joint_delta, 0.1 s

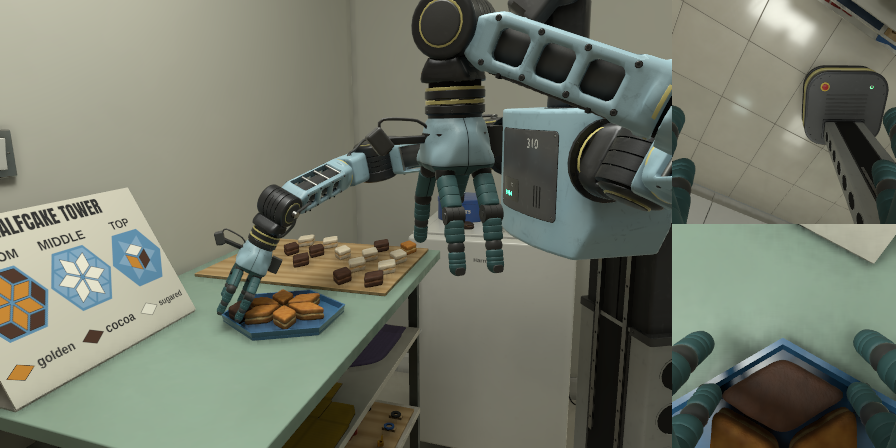R joints 82 35 -95 80 -118 60 -36, 646 -179 39, 48 0 -88, 0 -100 0, 81, tips 19 -49 131, 19 49 131, -19 49 131, -19 -49 131. L joints 118 81 -88 119 -71 113 -48, 360 338 270, 0 0 -100, 0 -100 0, 112, tips 19 66 131, 19 -66 131, -19 -66 131, -19 66 131. Torso joints 725. Base. Camera 545 885 419, -11 -97 -21, -99 12 -4

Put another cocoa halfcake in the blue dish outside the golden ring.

R512507505510509513495501t500500500i500500500m500500500r500500500 B500500500
